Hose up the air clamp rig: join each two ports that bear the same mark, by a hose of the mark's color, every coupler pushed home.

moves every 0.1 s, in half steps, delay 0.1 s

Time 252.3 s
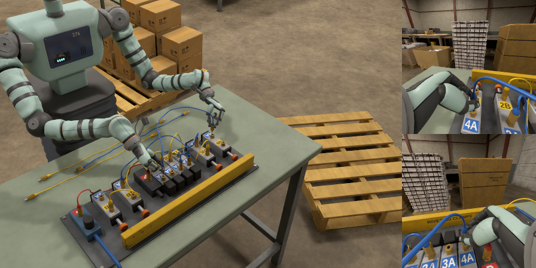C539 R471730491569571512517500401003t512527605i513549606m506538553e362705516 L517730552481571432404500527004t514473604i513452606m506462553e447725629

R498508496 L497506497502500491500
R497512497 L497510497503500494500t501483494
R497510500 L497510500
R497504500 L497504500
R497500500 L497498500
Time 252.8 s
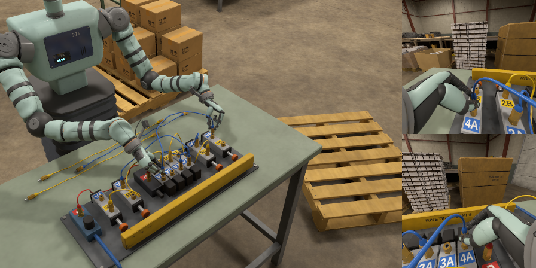C539 R471733490569571512517500401003t512527605i513549606m506538553e362705517 L518733551484573434404504527004t514473604i513452606m506462553e446726629

L497498500
hold
hold
R499500499500494500500t503523491i504480491 L499500499500506500500t501478491i504521491
R499504499501486499500t503524490i504478490 L500504500500514500500t501477490i504522490
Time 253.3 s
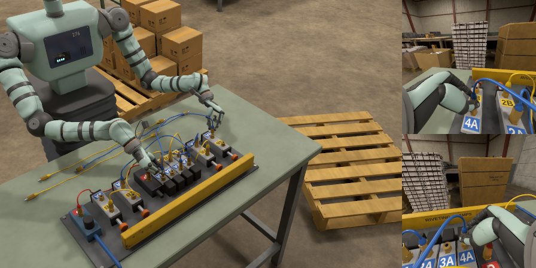C539 R471733490569571512517500401003t513527605i513549606m506538553e362705517 L518733551484573433404504527004t514473604i513452606m506462553e446726629

R499506499501484499500 L500508500500516500500
R499508499500488500500 L500510500501512501500
R499510499501504501500t502524490i505477489 L497510500501496501500
R499508501501522501500 L496510502500478500500
R499506504500530500500 L496510502500470500500e470516495
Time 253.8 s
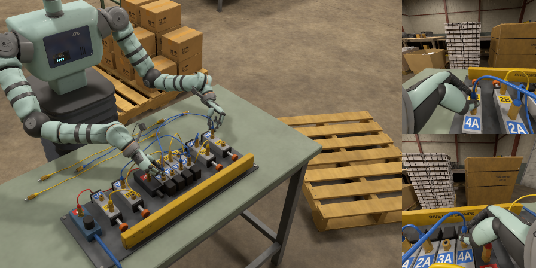C539 R471735490569571518524501403002t515528605i513549606m506538553e361704515 L517734551479573435406503534003t514472604i514451606m506462553e448725630

R497506506500528500500 L496506502501472501500e480512501
R499506504500506500500 L499506501501494501500
R501506501500484500500 L500508500500516500500
R503504500500486500500 L501506499500516500500
R500502500 L500502500
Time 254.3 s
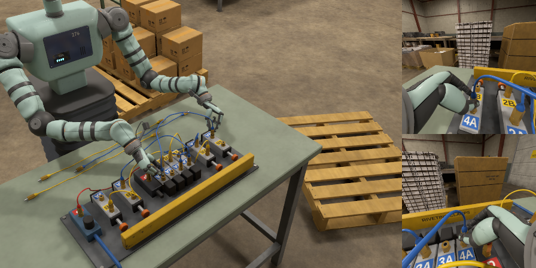C539 R471735490570571510514501401002t515528605i513549605m506538552e363707518 L517735551486572432403504524002t514472604i514451606m506462553e446726632

R500502503500498500500
R500502503
hold
hold
R499500501t500522491i504479490m500500501 L497500500t500489497i502512496
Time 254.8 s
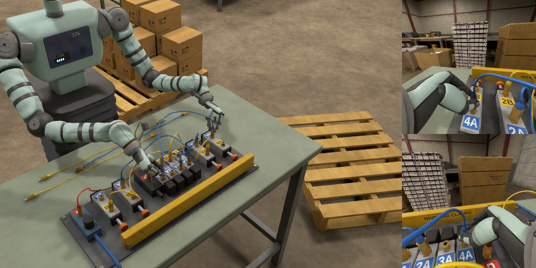C539 R471735490570571512517501401002t515528605i513548605m506538552e362706517 L517735551484572433404504526003t514472604i514451606m506462553e447726632

R497498500t499512496i502490496m500499504 L497498500t501500500i500501500
Rt498500499i500502499m500499507 Lt500501500i500499500
R497496500t497496500i499506500m499499508 L497498500t500501500i500498500
Rt497495500i499507500 L497496500t500501499i500498499
R497492500500500497500i499506500m500499503 L497492500499500501500t500502500i500498500
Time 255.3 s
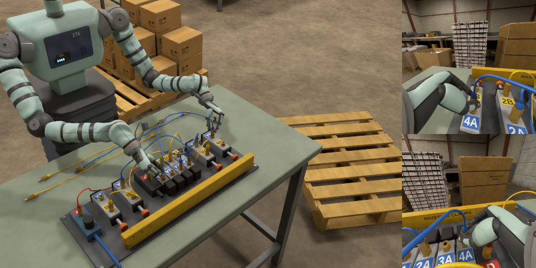C539 R471735489570571512517501401006t514525605i513552605m505537560e362707517 L517735551484572433404503526006t515474604i514449606m506462553e447726632

R497482500502500486500t499498500i500502500m500500502e487502494 L499482501486502506500t499504500i499496500
R494472500504500471500e476510494 L499472501472502510500i499497500
R493474502505500467500t500501500i500499500e473518500 L499476501468500512500t499501500i499497500m500501503
R495482503504500471500 L497482500471500512500t499499500m500500504
R496490502502500483500 L499490501482500508500m500501507
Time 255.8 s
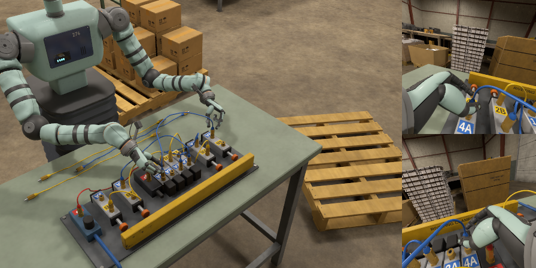C539 R470730489582556514517500401010t512523605i513556605m505537562e358709517 L517730551478557421404500527011t514478604i513445606m506463554e447726633

Li500500499
R499498499 Lm499499503
L497496500t499500500m499500502
hold
Lm500501502
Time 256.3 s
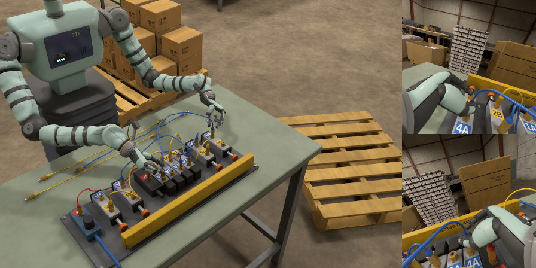C539 R471729489585551514517500401009t512524605i513555605m505537562e356711517 L518729551477552418404499527010t513476604i513445605m505463561e446726634

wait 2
Rt500505500i500496500 L497498500499500499500t500496500i500503500m500500501
R496498502
Rt500505500i500495500 Li500504500
Rt500505500i500495500 Lt500497500i500504500
R497496500t500505500i500495500 Lt500497500i500504500
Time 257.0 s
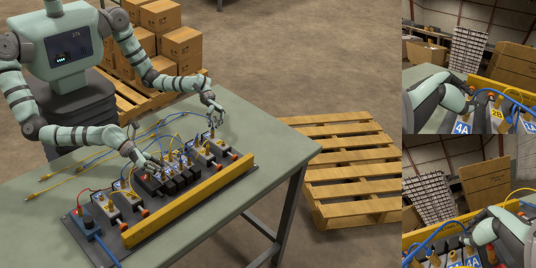C539 R470730490585551514517500401003t513528605i513552605m505537562e356711517 L517730551477552417404500527005t513473604i513447605m505464562e446727634

Rt500505500i501495500 Lt500497500i500504500
R497496500t500505500i501495500 Lt500497500i501504500
Rt500505500i501495500 Lt500497500i501504500
R497496503t500507499i501494499 L499500501t500497500i501504500
R499498504t500508499i501493498 L497504503t500496500i500504500
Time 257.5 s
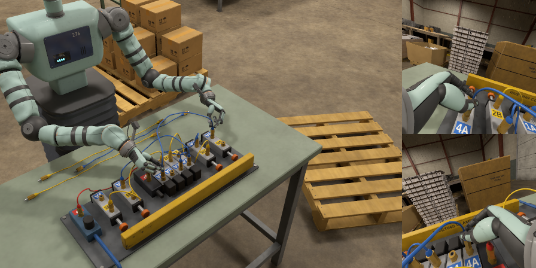C539 R470729489585551514517500401000t513533605i514547606m505537562e356711517 L517730551477552417404500527000t513469604i514453605m505464562e446727634

R500500506i500496499 L497504503t500496500i500504500
R500504503t500511496i501489496m500500499 L500504503t499499500i500502500
R499514501t501518493i503481492m500500497 Lt499492497i501510496m500500499
R497524500t502523491i504476490 L503504500t500484494i503517493m500500497
R499528499t501519493i504480492m500500497 L504504498t501480492i504520491
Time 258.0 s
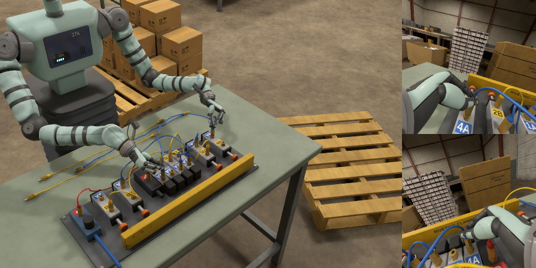C539 R470730490585551514517500401000t513535606i513546606m505537561e356711518 L517730551477551417404501527000t514468605i514456606m505464562e446726634

R499532499t500513496i502485495m500500497 L503506497t501479492m500500497
R500526497t499511497i501488496 L503506497t500479492i503518491m500500497
Rt499512496i501487495
Rt499514495i500486495 Lm500500497
Rt500515495i501485495m500500499 Li503519491
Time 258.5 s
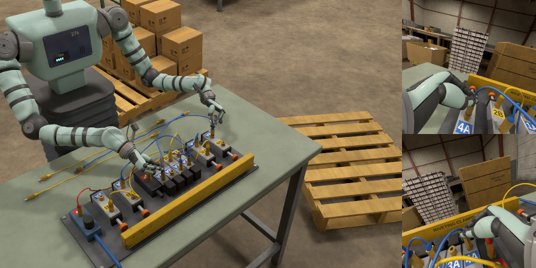C539 R470732491586550514517499401000t514535606i515545606m505537557e356712519 L518730552477551417404501527000t515465604i515458605m505463558e447726634

Rt500516495i502484494 Lm500500497
Rt499518494i501484493m500500499
Rt500519493i502482493m500500498 Lm500500498
Rt501520493
Rt501521492i504481492m500501498 Lt500480491i504520490m500499499
Rt501523491i504481491 L503510497t500479491i504521490m500499499
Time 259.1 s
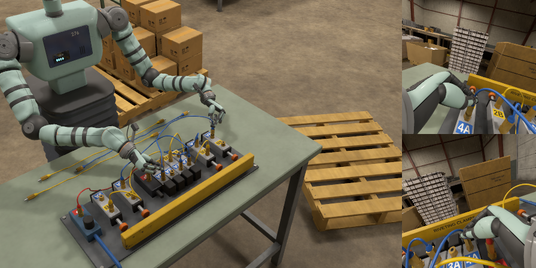C539 R470732490586550514517499401000t514534606i514544606m505537555e356712519 L518730551477551417404501527000t515465605i514458605m505463554e447726634

Rt501524491i504480491m500501498 L503514497
Ri504479490 L503520497
L503524497
L503528497
Rm500500499 L504532498
